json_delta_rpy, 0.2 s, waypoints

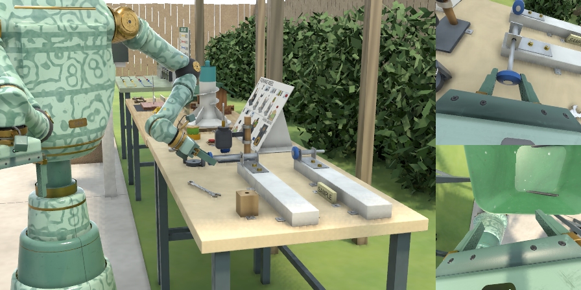R 429 -339 155, 0 0 -100, 0 -100 0, 110. L 261 432 61, 46 69 -57, 83 -55 0, 45. Base. Camera 1473 -839 511, -66 72 -22, 73 68 0

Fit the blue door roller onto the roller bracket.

{"right": {"position": {"x": 0.3, "y": -0.2, "z": -0.2}}, "left": {"position": {"x": 4.1, "y": 6.3, "z": -3.4}, "grip": 0.32}}
